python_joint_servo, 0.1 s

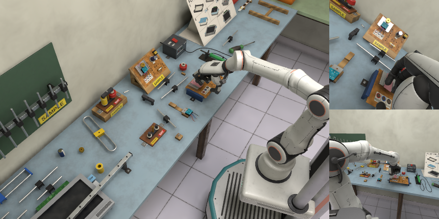R joints 40 -14 126 10 39 -41, 462 -256 81, 2 0 -100, 92 -38 2, 28, tips 23 32 156, 23 101 157, 9 62 105, -14 57 94, -30 56 85. Torso joints 270. Base. Camera 352 851 1257, 18 -60 -78, -96 -29 1
arm.servo_j([0.698, -0.249, 2.190, 0.171, 0.683, -0.713])
arm.gripper.move(0.028)
arm.move_thumb(0.023, 0.032, 0.156)
arm.move_index(0.023, 0.101, 0.157)
arm.move_middle(0.009, 0.062, 0.105)
arm.move_ring(-0.014, 0.057, 0.094)
arm.move_little(-0.030, 0.056, 0.085)
torso.move(0.270)
base.move(0.000, 0.000, 0.000)

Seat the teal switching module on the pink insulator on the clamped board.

arm.servo_j([0.630, -0.313, 2.234, 0.017, 0.611, -0.391])
arm.gripper.move(0.027)
arm.move_thumb(0.023, 0.033, 0.155)
arm.move_index(0.023, 0.100, 0.157)
arm.move_ring(-0.014, 0.057, 0.093)
arm.move_little(-0.030, 0.056, 0.084)
